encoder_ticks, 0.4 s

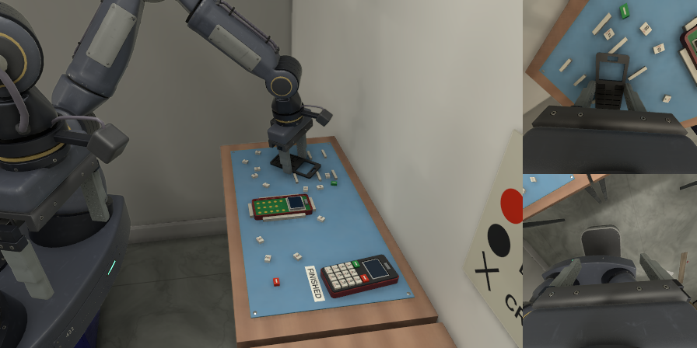R joints -15 -2 21 114 -16 80 41, 285 -119 218, 0 0 -100, 0 -100 0, 110. L joints 17 30 -3 94 -33 45 -27, 489 403 19, 10 14 -98, -47 -87 -17, 53. Torso joints 523. Base. Camera 559 -406 533, -15 81 -56, 99 17 -3
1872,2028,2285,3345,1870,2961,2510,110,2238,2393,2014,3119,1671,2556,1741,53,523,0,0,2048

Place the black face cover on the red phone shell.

1872,2028,2285,3345,1870,2961,2510,110,2227,2363,2021,3107,1684,2602,1735,43,523,0,0,2048
